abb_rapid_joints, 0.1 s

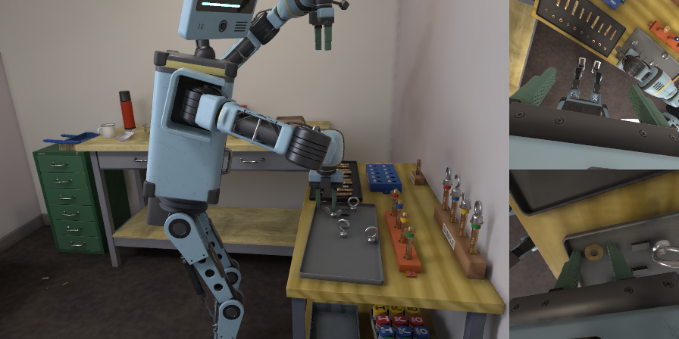R joints 83 38 -96 106 70 -77 0, 411 -164 17, 0 -1 -100, 94 -34 0, 40. L joints 143 4 -93 55 124 -112 57, 453 26 536, 1 0 -100, 0 -100 0, 110. Torso joints 497. Base. Camera 71 -1334 558, 8 95 -31, 99 -10 -6
T_ROB_R: MoveAbsJ [83.2,38.1,-96.1,105.5,70.0,-77.5,0.3], vmax, fine, tool0;
T_ROB_R: g_MoveTo 40.0;
T_ROB_L: MoveAbsJ [143.0,4.0,-93.4,55.1,124.3,-111.6,56.5], vmax, fine, tool0;
T_ROB_L: g_MoveTo 110.0;
Set_torso [496.9];
Set_base [0.0,0.0,0.0];

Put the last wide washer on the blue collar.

T_ROB_R: MoveAbsJ [83.0,38.0,-96.2,105.3,69.7,-77.2,0.3], vmax, fine, tool0;
Set_base [-0.1,0.1,0.0];
